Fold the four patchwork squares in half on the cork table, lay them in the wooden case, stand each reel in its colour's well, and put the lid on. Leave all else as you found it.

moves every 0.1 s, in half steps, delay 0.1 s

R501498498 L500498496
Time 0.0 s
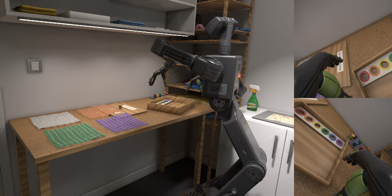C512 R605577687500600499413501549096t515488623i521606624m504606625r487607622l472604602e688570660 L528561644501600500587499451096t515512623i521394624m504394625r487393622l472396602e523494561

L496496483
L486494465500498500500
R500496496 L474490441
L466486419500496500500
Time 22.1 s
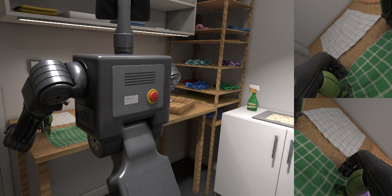C512 R412607553499600500422499562027t515520624i521563627m504560626r488561622l472563609e504573518 L375608519500600500551500414019t515474624i521440626m504440625r488439622l472438609e396576423

Ri500492499m500494500r500494500l500495500 Lt500495500i500508499m500505500r500505500l500505500
R505508496i500492499m500494500r500494500l500495500 L502508494t500495500i500504499m500505500r500505500l500505500
Ri500491499m500494500r500494500l500495500 Lt500494500i500502499m500505500r500505500l500505500
Ri500493499m500494500r500494500l500495500 Lt500494500m500506500r500506500l500505500
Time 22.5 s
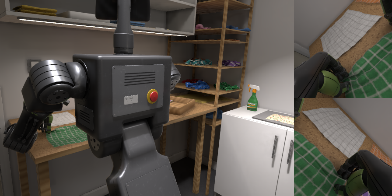C512 R412607552499600500422499562019t515520624i521555626m504553626r488554622l472556609e505573518 L375608519500600501551501414007t515468625i521446626m504446626r488445622l472444609e396576423

Rt500503500m500497500r500495500l500494500 Lt499494500m500506500r500506500l501505500
Rt501517497i499493497m500497498 Lt499493500l501504500
Rt502530492i498487494m501494496 Lt499492499
R501508498t504539486i498483492m501491495l501499500 Lt499490499
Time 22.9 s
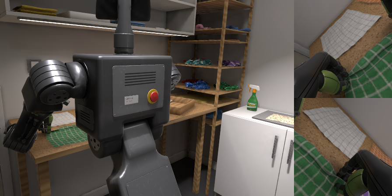C512 R412608552500600500422500562009t515523624i521547625m504547625r487548622l472550609e504573518 L375608518500600500551500414002t516465626i521446626m504452626r488452622l472450609e396576423

Ri498485492m501492496 Lt500489499
Rt504530487m500492497 Lt500488498
Rt504531486i498483491 L498508499t500486496i500505499m500504498
Rt504531486 Lt502472490i499514496m501507496
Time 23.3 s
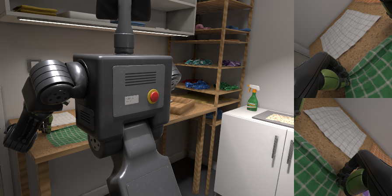C512 R412608552500600500422500562000t515534623i521545624m505544623r488547622l473549609e504573518 L375608518500600500551500414000t515463627i521445626m504451627r488453622l473451609e396576423

Rt504531486i497483491 L499506497t504460482i498520492m501511494
Rt504532486 Lt504459479i498521490m501512493
hold
Lt503460480
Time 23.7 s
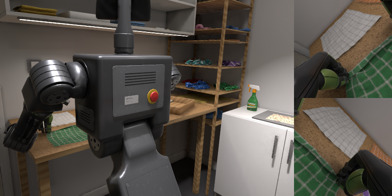C512 R412608552500600500422500562000t515535623i521546624m504542623r488547622l473549609e504573518 L375608518500600500551500414000t516459626i522447626m506452626r488453622l473451609e396576423

L501508498
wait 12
L499506497
hold
hold
R503500499 L502500497
R504492498 L504492493
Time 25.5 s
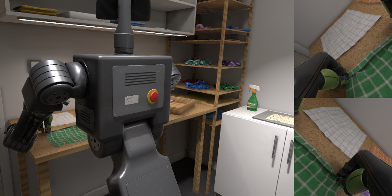C512 R412608552500600500422500562000t516535623i521546624m504542624r488547622l473549609e504573518 L375608518500600500551500414000t516458626i521446626m506452626r488453622l473451609e396576423

R506480494502502501500 L505482492498498499500
R511470490 L507472488t504461480
R513468487 L509468486502500501500
R512470484501500503500 L511470483
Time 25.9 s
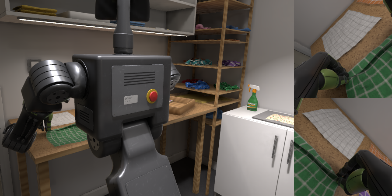C512 R414604551500600500422500563000t516536623i521547624m504542624r488547622l473549609e506573519 L376604517500600500552500415000t516458626i521446626m506452626r488453622l473451609e395576423

R512472484504500505500 L513474482503500502500
R513474482505500503500 L513474482504500505500
R513476482505500503500 L513476482504500505500
R516478482504500505500 L515478481504500505500
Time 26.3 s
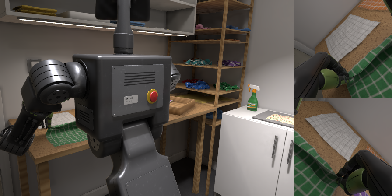C512 R416598548497600503422496563000t516536623i521547624m504542624r488547622l473549609e509574519 L378598513498600502552503415000t516458626i521446626m506452626r488453622l473451609e395577420

R517478480504500505500 L516480479505500503500
R518480478505500503500 L517480480505500503500
R519482477507500504500 L517480477504500505500
R519484477506500506500 L518484476504500505500
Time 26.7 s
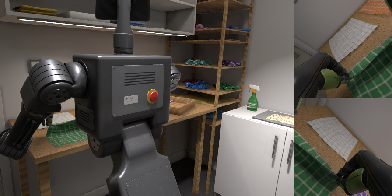C512 R420594544494600507422491562000t516536623i521547624m504542624r488547622l473549609e513575519 L381594509495600506552508415000t516458626i521446626m506452626r488453622l473451609e395579416

R519486477504500505500 L519486477505500503500
R519488477503500502500 L519488477505500503500
R520488475505500503500 L518488476504500505500
R519488474505500503500 L518490476504500505500m499511494
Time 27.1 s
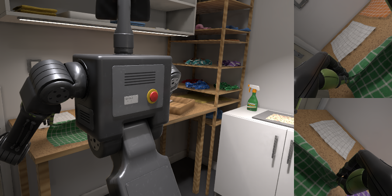C512 R424591539490599511423486562000t516536623i521547624m504542624r488547622l473549609e517577518 L385591505491599510552513415000t516458626i521446626m506452626r488453622l473451609e395581412

R516492479503500502500 L516492482504500505500
R510494488502500504500 L510494488
R506496494 L505496492
R504498498500500500500t504531485
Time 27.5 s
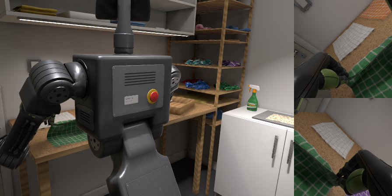C512 R427590535488598513423482562000t516536623i521547624m504542624r488547622l473549609e521579517 L388590501489599512551516416000t515458626i520446626m505453626r488453622l473451609e396583408

R501498498
hold
hold
hold
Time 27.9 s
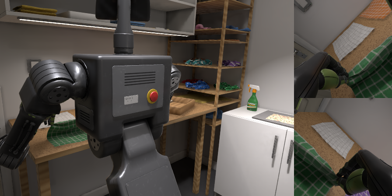C512 R427590535488598513423483562000t516536623i521547624m504542624r488547622l473549609e521579517 L388590501489599512551516416000t515458626i520446626m505453626r488453622l473451609e396583408

hold
R505500492502500501500 L506500494502500501500
R511500486503500502500 L510502488503500502500
R517502480505500503500 L516504479507500504500
R519506477506500506500 L520506475507502504500
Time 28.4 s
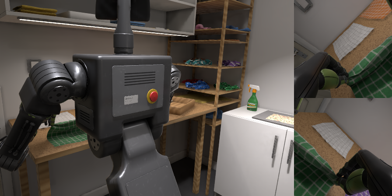C512 R428590534487598515423481561000t516536623i521547624m504542624r488547622l473549609e522579516 L389591500488598514551518416000t515458626i520446626m505453626r488453622l473451609e396584407

R520506475506500506500 L522506473506502506500
R522506473507500504500e526508493 L520506475506500506500
R519506474507500504500 L520510475506500506500
R519508477507500504500 L519510474506500506500
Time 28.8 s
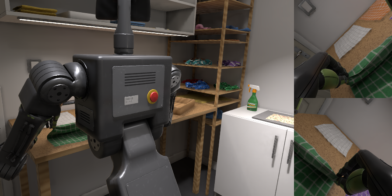C512 R432592528483597519424475560000t516536623i521547624m504542624r488547622l473549609e528582514 L393592494484597519550525417000t515458626i520446626m505453626r488453622l473451609e398587400

R520510475506500506500 L519510474508500505500
R520512475506500506500 L519512477507500504500e507506462
R519512477507500504500 L519514477506500506500
R518514478505500503500 L517514477506500506500
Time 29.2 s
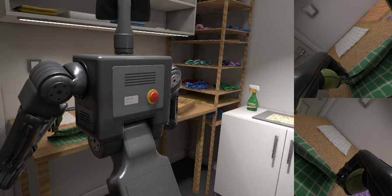C512 R436595524479595524425469559000t516536623i521547624m504542624r488547622l473549609e535584510 L397595489480595524549531418000t515458626i520446626m505453626r488453622l473451609e401589392

R517516477504500505500 L517516477504500505500
R517516477506500506500 L516518479504500505500
R517518480507500504500 L517518480507500504500
R517520480505500503500 L517520480507500504500
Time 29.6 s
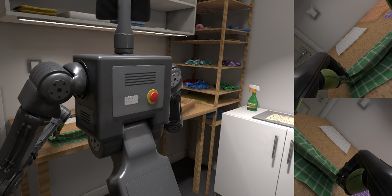C512 R440598519476593528427464557000t516536623i521547624m504542624r488547622l473549609e541586505 L401599485476593527547536419000t515458626i520446626m505453626r488453622l473451609e404590384

R517520480505500503500 L516520479504500505500
R516518482506500506500 L515518481504500505500
R512512484504500505500 L512514484505500503500
R509508489503500502500 L509510489503500502500
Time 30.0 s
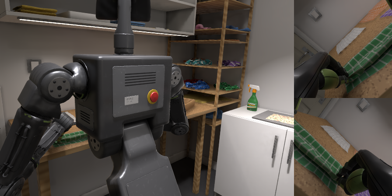C512 R443603515473591531428459556000t516536623i521547624m504542624r488547622l473549609e547587501 L404603481473591531546540421000t515458626i520446626m505453626r488453622l473451609e408591377

R504504493 L504504493
hold
hold
hold
R500498500
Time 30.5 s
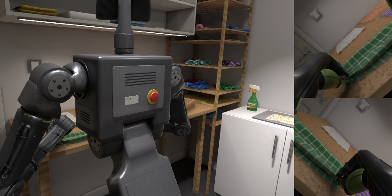C512 R444604514472591532428458556000t516536623i521547624m504542624r488547622l473549609e549587499 L405604480472591532546542421000t515458626i520446626m505453626r488453622l473451609e409592374

hold
R499498502
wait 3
Rt503527488i498486493m501498498r500502500l499502500 Lt504466483i499519491m500507495r500498500l499498500
Rt501510496i499503500m500511501r499511501l497511501 Lt501488494i500502498m499492500r500493500l497488501
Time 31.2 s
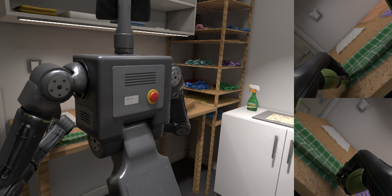C512 R444604515472591532428458556000t516536623i521547624m504542624r488547622l473549609e549587499 L405604480472591532546541421000t515458626i520446626m505453626r488453622l473451609e409592374

Rt500490501i500518502m500525503r499520501l498522501 Lt500514499i500486500m499478500r499476501l497478501
R503498499t500481501i501526500m500526502r500522500l500523500 Lt499524500i500482500m499476502r499474500l501475500
Rt500477502i500524499r501515499l502516499 Lt499530500i500482499m500480500r500480500l503487499
R501498498t500487501i500515499m501513499r501508499l501510499 Lt499518500m500489499r501491499l502492499
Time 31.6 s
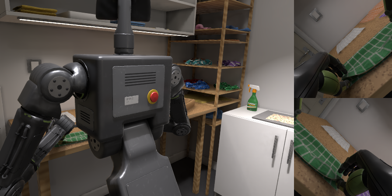C512 R444604515472591532428458556025t515526624i521566626m504566626r487567623l471571610e549587499 L405604480472591532546541421024t515471625i521432626m504432626r487430622l471428610e409592374

Rt500496500i500505500r500506499l501505499 Lt500506499i500496499l501496499
Rm500504500 Lm500498500
Rt500501500 Lt500499500
hold
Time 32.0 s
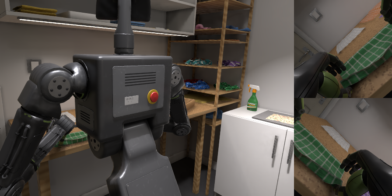C512 R444604515472591532428458556042t515518624i521575625m504575625r487575621l472577609e549587499 L405604480472591532546541421042t515482624i521425625m504424625r488425622l473422609e409592374

L501498498
R501498498 L501496498
hold
R502496497 L501496498
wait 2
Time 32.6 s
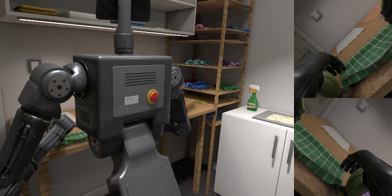C512 R444603514472591532428458556042t515518624i521575625m504575625r487575621l472578609e549587499 L405604480472591532546542421042t515482624i521425625m504425625r488425622l473422609e409592374

R503498499 L501498498
Re503496507 L502496497
hold
R501496498
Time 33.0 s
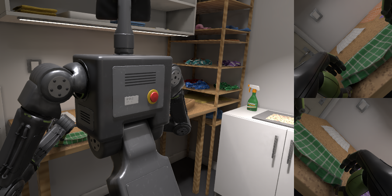C512 R444603514472591532428458555042t515518624i521575625m504575625r487575621l472578609e549587499 L405604480472591532546542421042t515482624i521425625m504425625r488425622l473422609e409592374

hold
R501498498
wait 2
R501488498497500498500 L500486500498500499500
R500474500493500496500 L500474500495500497500
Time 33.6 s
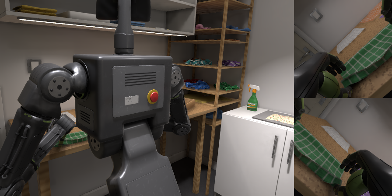C512 R444603514472591532428458556042t515518624i521575625m504575625r487575621l472578609e549587500 L405604480472591532546541421042t515482624i521425625m504425625r488425622l473422609e409592374

R496460502492500495500 L498462503493500493500
R494454506490500494500 L494456506491500492500
R490454512488500490500 L488452511488500490500
R485456516485500486500 L485454516484500488500
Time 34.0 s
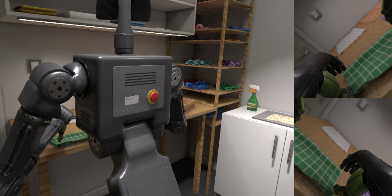C512 R444596515476593526427465558042t515518624i521575625m504575625r487575621l472578609e544586504 L404596480476593527547535419042t515482624i521425625m504425625r488425622l473422609e406591381

R482458522484500485500 L483456520484500488500
R481458523484500488500 L482458522485500486500e470480573
R482458522486500489500 L481458523485500486500
R481460519487500487500 L480460520486500489500
